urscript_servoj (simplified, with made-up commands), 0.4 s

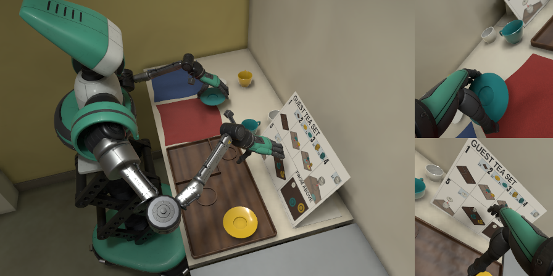R joints 50 64 -45 115 50 -72 44, 519 -262 171, 1 0 -100, 100 0 1, 96, tips 15 -28 114, 21 122 114, 4 122 115, -12 123 111, -29 119 91. L joints 10 31 -9 116 31 -76 5, 480 225 62, 0 1 -100, -96 28 0, 96, tips 15 20 118, 21 -114 120, 4 -109 123, -12 -106 122, -28 -103 103. Torso joints 283. Base. Camera 191 -958 1142, 13 65 -75, 96 -26 -5
right: servoj([0.8684, 1.1143, -0.7788, 2.0047, 0.8668, -1.2642, 0.7604])
right: rq_move(0)
right: set_thumb([0.015, -0.028, 0.114])
right: set_index([0.021, 0.122, 0.114])
right: set_middle([0.004, 0.122, 0.115])
right: set_ring([-0.012, 0.123, 0.111])
right: set_little([-0.029, 0.119, 0.091])
left: servoj([0.1800, 0.5365, -0.1532, 2.0183, 0.5338, -1.3268, 0.0866])
left: rq_move(0)
left: set_thumb([0.015, 0.020, 0.118])
left: set_index([0.021, -0.114, 0.120])
left: set_middle([0.004, -0.109, 0.123])
left: set_ring([-0.012, -0.106, 0.122])
left: set_little([-0.028, -0.103, 0.103])
set_torso([0.283])
set_base([0.000, 0.000, 0.0000])

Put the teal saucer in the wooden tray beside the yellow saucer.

right: servoj([0.8660, 1.1179, -0.7785, 2.0062, 0.8662, -1.2592, 0.7613])
right: set_thumb([0.016, -0.029, 0.113])
right: set_middle([0.004, 0.123, 0.115])
right: set_little([-0.029, 0.118, 0.091])
left: servoj([0.2023, 0.4474, -0.3575, 2.1108, 0.4325, -1.3786, 0.1272])
left: set_thumb([0.014, 0.015, 0.119])
left: set_index([0.020, -0.105, 0.123])
left: set_middle([0.004, -0.108, 0.123])
left: set_ring([-0.012, -0.104, 0.122])
set_base([0.000, 0.000, 0.0001])
